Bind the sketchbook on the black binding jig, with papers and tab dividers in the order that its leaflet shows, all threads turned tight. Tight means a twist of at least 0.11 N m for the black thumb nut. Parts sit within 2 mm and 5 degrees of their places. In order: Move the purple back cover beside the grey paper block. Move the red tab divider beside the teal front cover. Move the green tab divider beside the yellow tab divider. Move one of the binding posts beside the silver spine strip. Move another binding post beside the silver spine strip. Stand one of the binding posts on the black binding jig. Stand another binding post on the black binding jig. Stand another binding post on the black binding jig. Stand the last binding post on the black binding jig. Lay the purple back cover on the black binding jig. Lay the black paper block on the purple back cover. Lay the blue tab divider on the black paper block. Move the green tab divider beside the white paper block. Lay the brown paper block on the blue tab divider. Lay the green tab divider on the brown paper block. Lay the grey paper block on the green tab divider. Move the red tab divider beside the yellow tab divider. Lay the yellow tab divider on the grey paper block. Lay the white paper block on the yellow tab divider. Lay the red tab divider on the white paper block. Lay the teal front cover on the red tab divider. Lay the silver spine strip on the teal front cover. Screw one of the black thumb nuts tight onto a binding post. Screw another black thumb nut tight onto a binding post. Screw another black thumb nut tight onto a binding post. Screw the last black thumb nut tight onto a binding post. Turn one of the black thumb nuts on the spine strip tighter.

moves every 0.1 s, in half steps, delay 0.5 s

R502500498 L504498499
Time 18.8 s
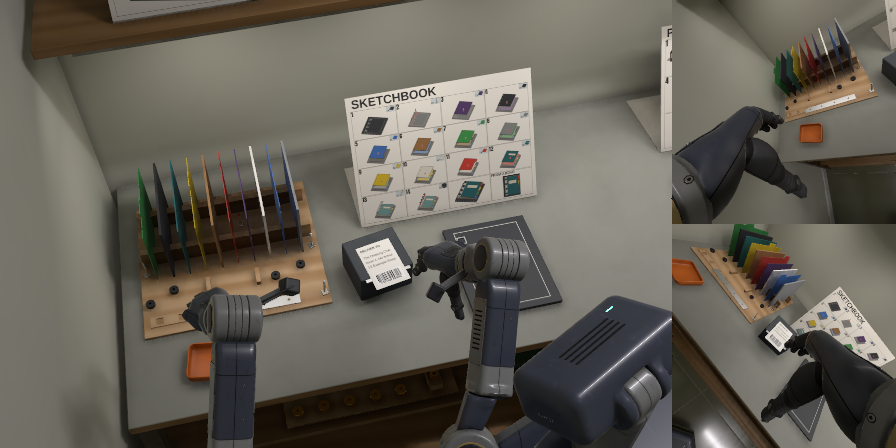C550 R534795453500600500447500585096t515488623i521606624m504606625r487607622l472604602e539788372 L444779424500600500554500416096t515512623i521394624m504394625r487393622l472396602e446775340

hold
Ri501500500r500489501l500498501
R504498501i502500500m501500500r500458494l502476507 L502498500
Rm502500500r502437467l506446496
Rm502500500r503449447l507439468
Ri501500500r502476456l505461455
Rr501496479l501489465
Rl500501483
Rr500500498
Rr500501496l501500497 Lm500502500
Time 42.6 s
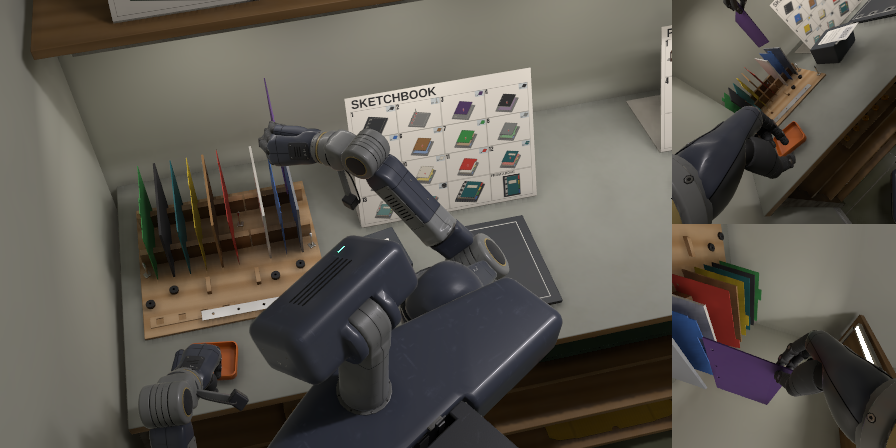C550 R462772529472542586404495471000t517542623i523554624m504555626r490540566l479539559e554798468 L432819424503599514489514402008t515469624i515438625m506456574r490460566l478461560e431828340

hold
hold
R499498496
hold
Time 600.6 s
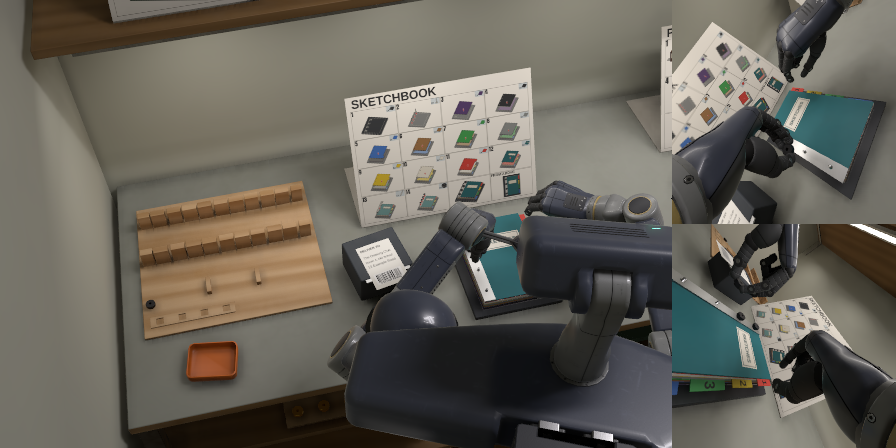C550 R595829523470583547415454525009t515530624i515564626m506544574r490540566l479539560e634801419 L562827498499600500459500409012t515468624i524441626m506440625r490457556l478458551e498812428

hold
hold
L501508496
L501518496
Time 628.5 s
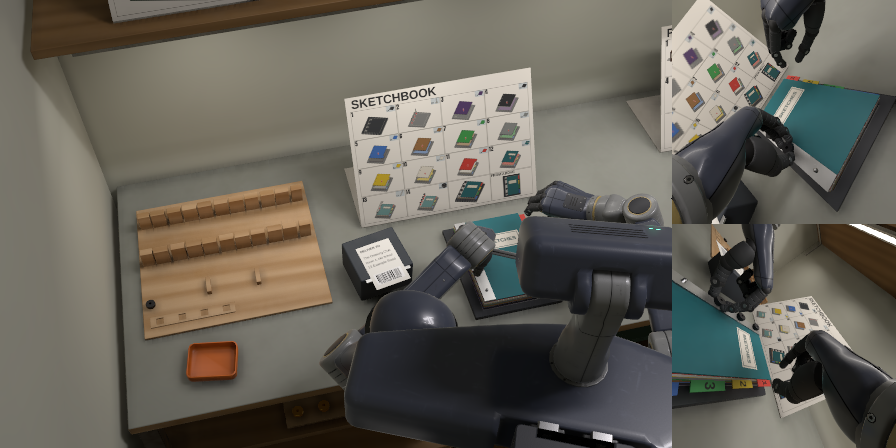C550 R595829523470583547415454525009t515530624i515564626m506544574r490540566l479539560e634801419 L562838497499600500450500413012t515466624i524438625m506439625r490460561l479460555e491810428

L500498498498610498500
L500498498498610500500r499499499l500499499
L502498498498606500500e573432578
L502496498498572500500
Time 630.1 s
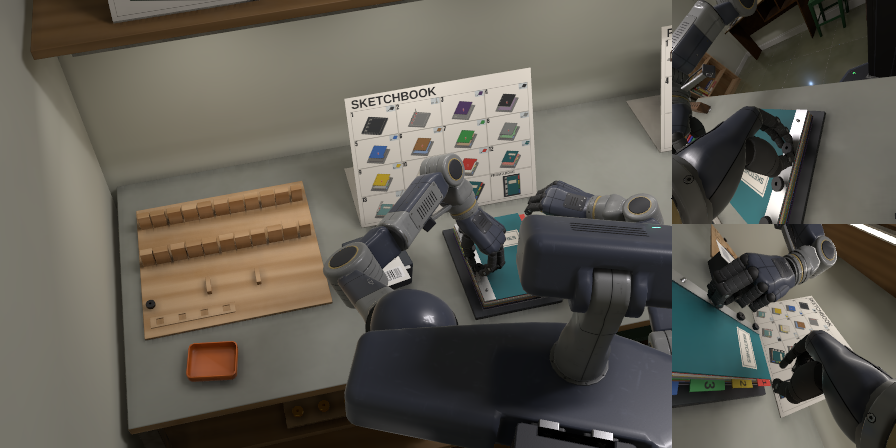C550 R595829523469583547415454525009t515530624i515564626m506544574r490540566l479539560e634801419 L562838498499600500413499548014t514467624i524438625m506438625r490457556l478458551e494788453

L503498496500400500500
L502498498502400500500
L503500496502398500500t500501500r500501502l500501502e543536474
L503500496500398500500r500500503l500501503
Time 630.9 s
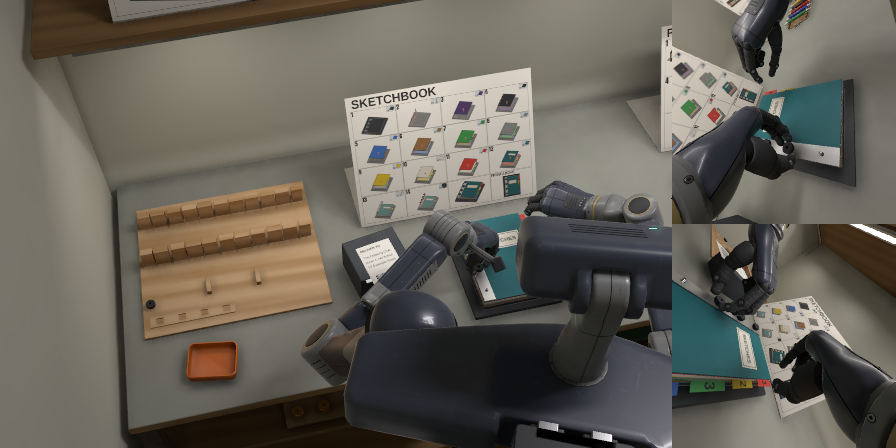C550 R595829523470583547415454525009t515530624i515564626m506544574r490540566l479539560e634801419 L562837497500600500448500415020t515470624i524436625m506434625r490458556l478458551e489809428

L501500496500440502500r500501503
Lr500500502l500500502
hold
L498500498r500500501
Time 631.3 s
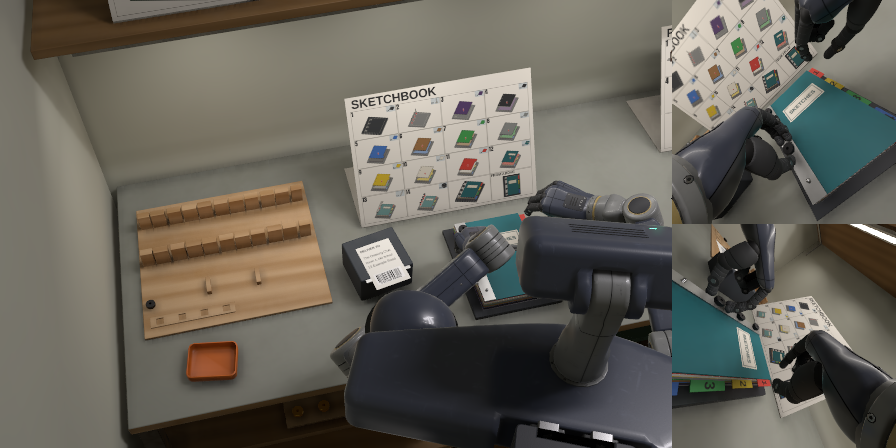C550 R595829523470583547415455525009t515530624i515564626m506544574r490540566l479539560e634801419 L562838497501600501521500402022t515471624i524434626m506434625r490459562l478460556e503811432

L500500498500500502500
hold
L500500498500502500500t500496500i500506500m500505500
L498498498500506500500
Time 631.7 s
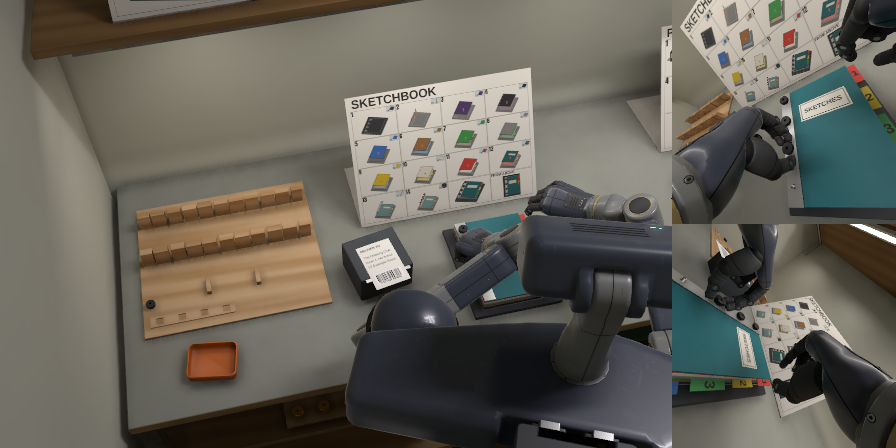C550 R595829523470583547415454525009t515530624i515564626m506544574r490540566l479539560e634801419 L562838497501600501546501411022t515472624i524435626m506434625r490460566l478461559e508810436

L498498498500510500500t500496500m500505500
L500500498500514500500m500501500
L500500498500522500500t500497499i499504499m500501499r500500499
L498498498500530500500t500492498i499506498m500503498r500500497l501500497
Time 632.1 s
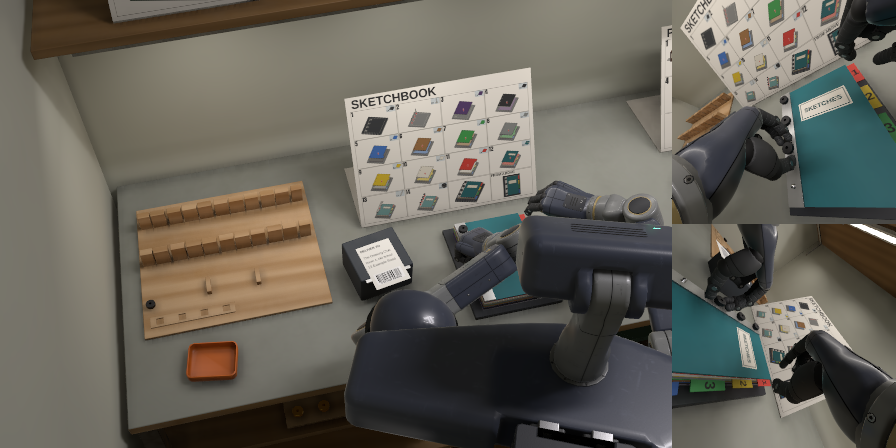C550 R595829523470583547415454525009t515530624i515564626m506544574r490540566l479539560e634801419 L562838497500600501545501411021t515471624i524436626m506435625r490460566l478461559e509809436

L498500498500552500500m500504498e460504482
L498500498498582500500t500491498i499507498m500505499r500500497
L499498496498602500500t500491497r500500497l501499498
L499498496500610500500t500489497l501499498e433486485
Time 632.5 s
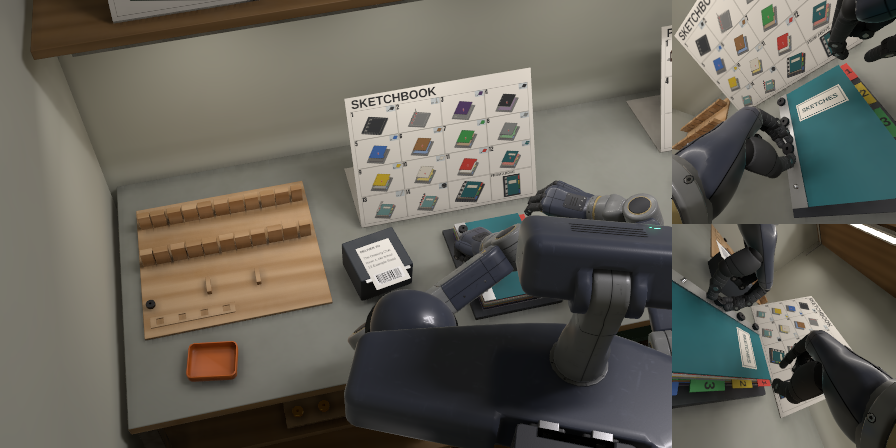C550 R595829523470583547415454525009t515530624i515564626m506544574r490540566l479539560e634801419 L562838497500600501535501406015t515469624i524439626m506439625r490460566l478461559e506810434

L498500498502610500500t500488496i498508497m500505497r500500497l500500498
L498500500500606500500r500500497l500500498
L498500498498604500500t500489497l500500498
L496500499498604500500r500499497l500499498
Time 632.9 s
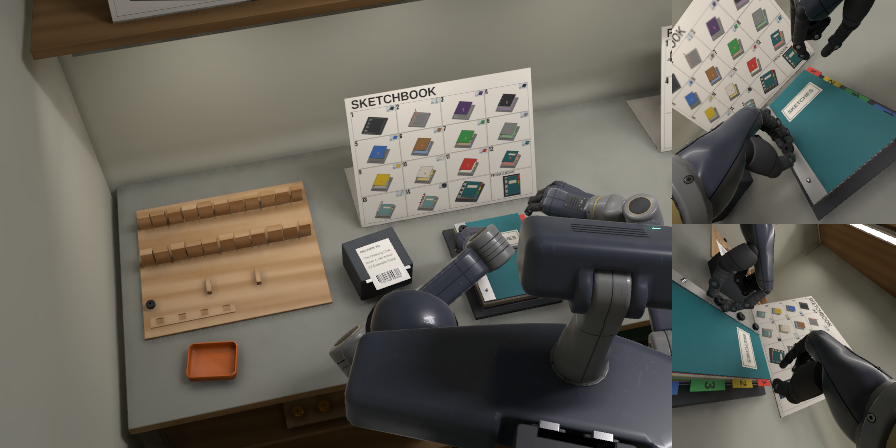C550 R595829523470583547415454525009t515530624i515564626m506544574r490540566l479539560e634801419 L562838497499600499480499402013t516468624i524440626m506440625r490460562l479461556e495811429

L498498500498606498500
L498498500498608498500
L500498500498610500500i499507498m499505499r500499499l500499499
L500498498498610500500e570434582
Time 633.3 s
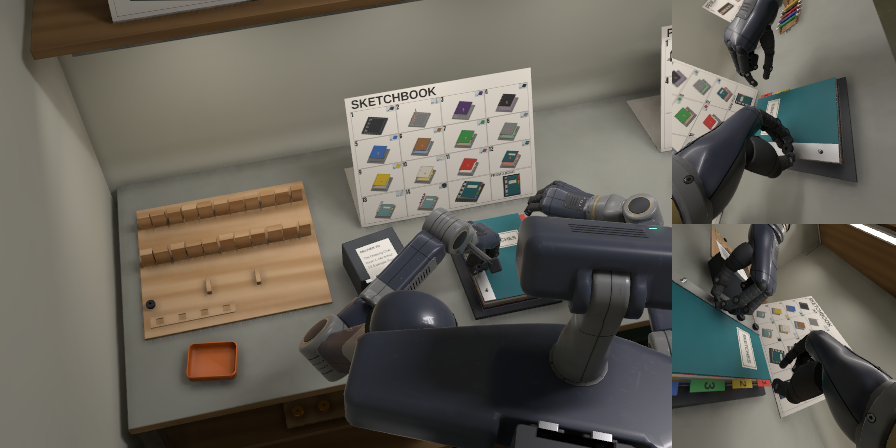C550 R595829523470583547415454525009t515530624i515564626m506544574r490540566l479539560e634801419 L562838497498600500415499448012t515467624i524440625m507439624r490460559l479460554e484803434

L502496498498592500500
L502496498500550500500r499499499
hold
hold
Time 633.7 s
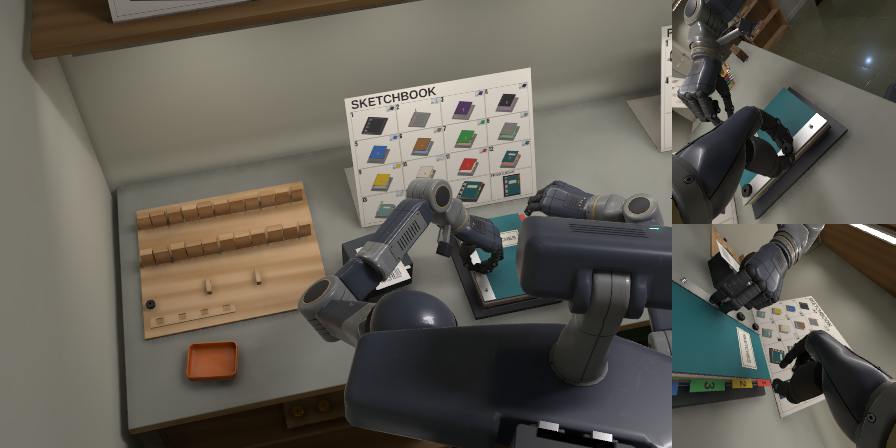C550 R595829523470583547415455525009t515530624i515564626m506544574r490540566l479539560e634801419 L562838498499600501403499526012t515467624i524440625m506439624r490459557l478459552e489791449

L498498498500500500500
L500498498
hold
L500498498500498500500t500494498i499504499m500503499
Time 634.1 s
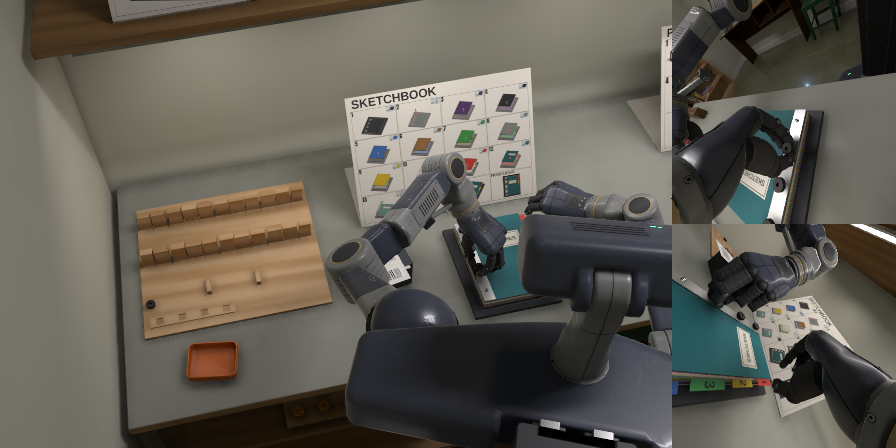C550 R595829523470583547415454525009t515530624i515564626m506544574r490540566l479539560e634801419 L562838498500600500423500564012t515467624i524440626m506440625r490458556l478458551e498784457

L498498498500492500500t500499500i500501500m500501500
L499498496500474500500t500501500i500499500m500499500
L499498496500440500500t500502500i500497500m500497500
L499498496502412500500t500503500i500496500m500496500e438544444
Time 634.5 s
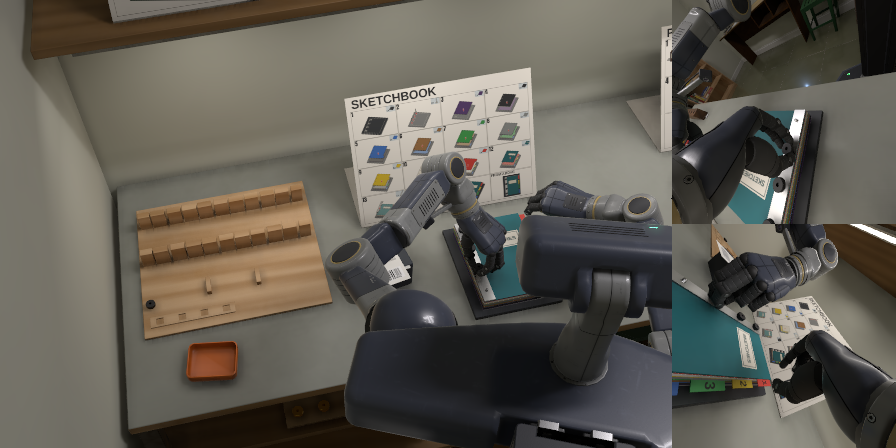C550 R595829523470583547415454525009t515530624i515564626m506544574r490540566l479539560e634801419 L562838498500600500423500564012t515467624i524441626m506440625r490458556l478458551e498784457

L498498498502400500500t500503500
L501498496500398500500t500502500
L503498496500398498500i500498500r500501501l500501501
L503498496500400498500r500501502
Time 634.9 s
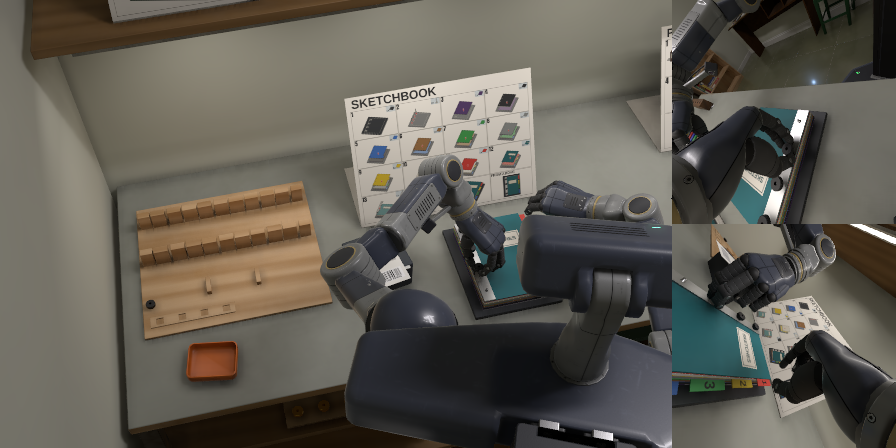C550 R595829523469583547415454525009t515530624i515564626m506544574r490540566l479539560e634801419 L562838498500600500410500544016t515469624i524439626m506438626r490458556l478458551e493788453

L503498496500400500500r501503503l500501504
L503498496500400500500i499500499r500501505e529540468
L503500496500398500500
L500500498500398502500m501500500r500500503l501502503
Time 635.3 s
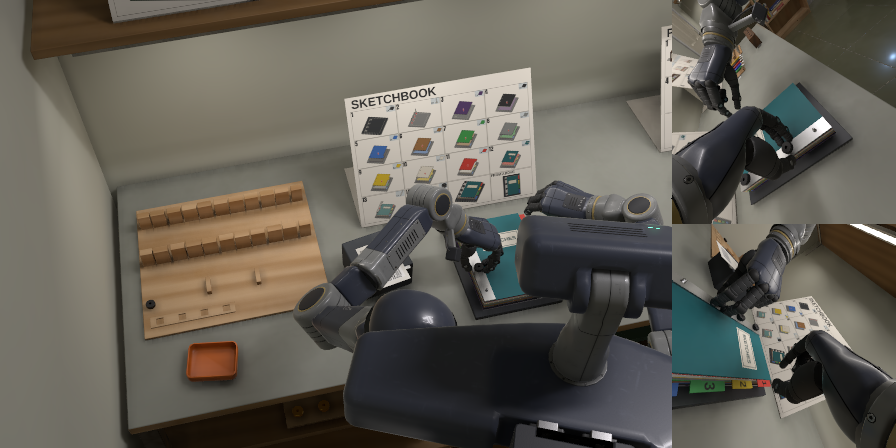C550 R595829523470583547415455525009t515530624i515564626m506544574r490540566l479539560e634801419 L561838498499600500405499469021t515471624i525436626m506435626r490458556l478459552e483799438

L500500498500398502500r500500502l501502503e564516516
L500502498500398502500r500500502l501501503
L500504498500398502500r500500502
L503504496500414502500r500500502e568486543
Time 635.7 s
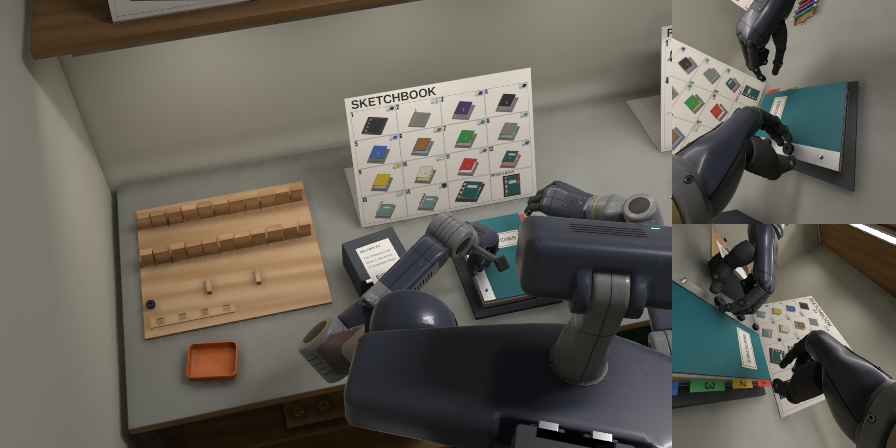C550 R595829523470583547415454525009t515530624i515564626m506544574r490540566l479539560e634801419 L562837497501600500452500412022t515471624i524435625m506435626r490460561l478460555e488808429

L501502496499454504500r500500502l500500501
hold
L498498498500498502500
hold
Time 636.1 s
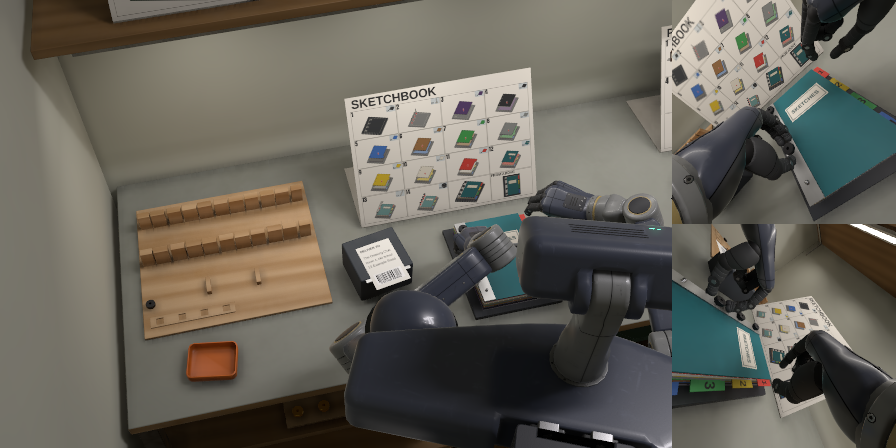C550 R595829523470583547415455525009t515530624i515564626m506544574r490540566l479539560e634801419 L562837498501600500527500404022t515471624i524435625m507435626r490460564l479461559e503810434

hold
hold
hold
L500502498
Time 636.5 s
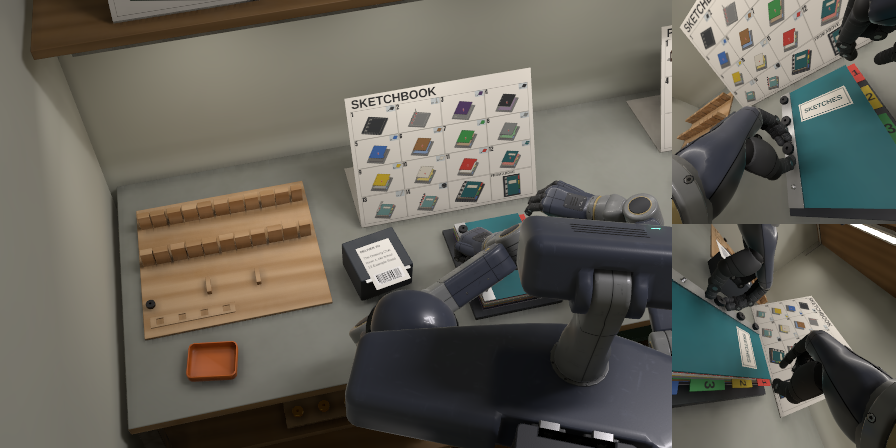C550 R595829523470583547415454525009t515530624i515564626m506544574r490540566l479539560e634801419 L562838497500600501546501411022t515471624i524435625m507435626r490460566l478461559e508809437

hold
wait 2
L498498498500504500500t500495500i500504500m500506499
L498498498500508500500
L498500498500514500500m500505500
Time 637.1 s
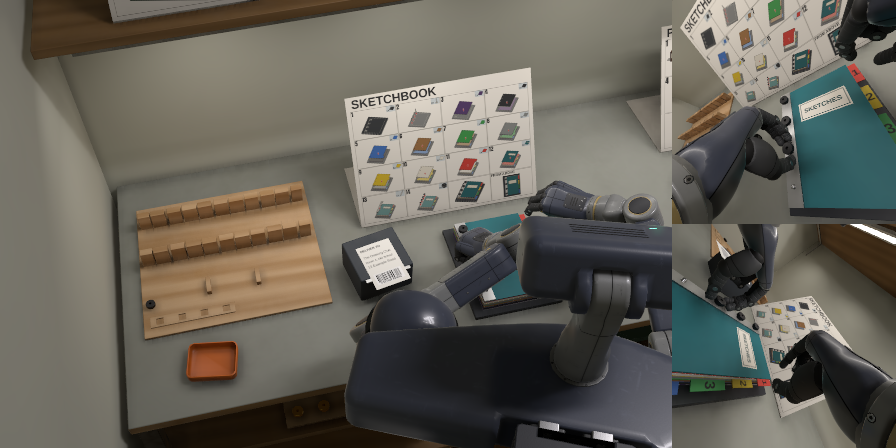C550 R595829523470583547415454525009t515530624i515564626m506544574r490540566l479539560e634801419 L562838497500600500546501411022t515471624i524435625m507435626r490460566l478461560e508809437

L500500498500518500500t500499500i500499500m499500500
L500498498500526500500t501495499i500501500m499502499r500499499l500500499
L498500498500538500500t501490497i499504499m500504498r500500497l501500497
L498500498500566500500t501488496i499506498m500506497e449504474
L498500498500594500500r500500497l501499497
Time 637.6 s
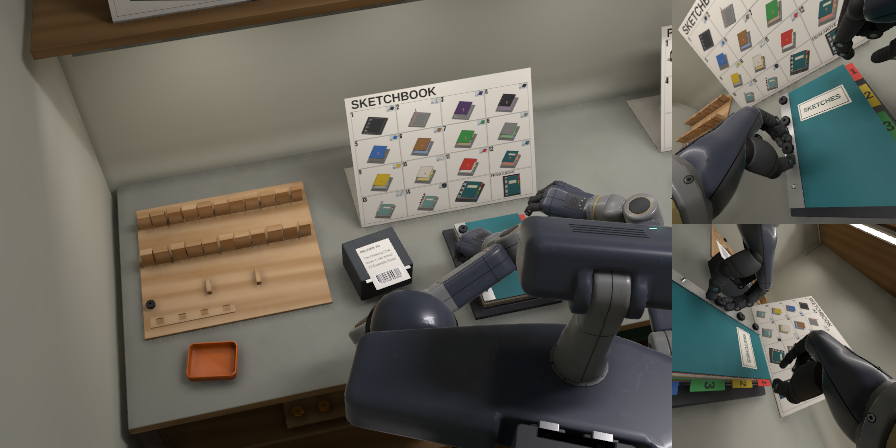C550 R595829523470583547415454525009t515530624i515564626m506544574r490540566l479539560e634801419 L562838497500600500542501409015t515468624i524438625m507439625r490460566l478461560e507809436

L498500498500606500500t500491497m500506498r500500497l501499497
L498498498500608500500t500490497i499506499e431472499
L500498498500606500500t499489497r500500497l500500498
L498500498498602500500l500500498
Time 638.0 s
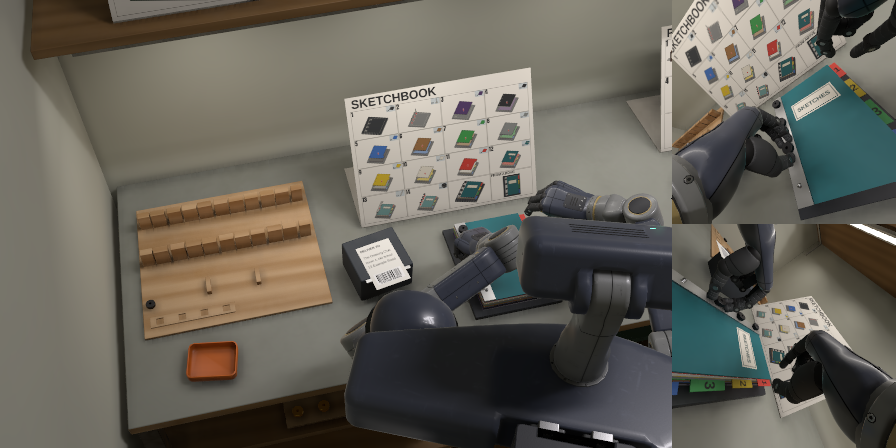C550 R595829523469583547415454525009t515530624i515564626m506544574r490540566l479539560e634801419 L562838497499600500517500402013t516466624i524438625m506439625r490460564l479461558e499810432

L498500498498600500500i499506498r500499497l500500498
L498500500498600500500
L500500500498602500500
L500498498498606500500r499499499l500499499
